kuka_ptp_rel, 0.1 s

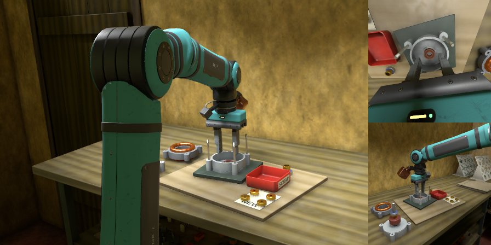R joints -12 9 98 0 73 11, 720 138 80, 0 0 -100, -1 100 0, 43. Camera -375 -445 509, 80 54 -26, 54 -84 -7

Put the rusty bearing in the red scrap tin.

PTP_REL {A1 0.05, A2 0.13, A3 0.20, A4 0.00, A5 -0.32, A6 -0.05}
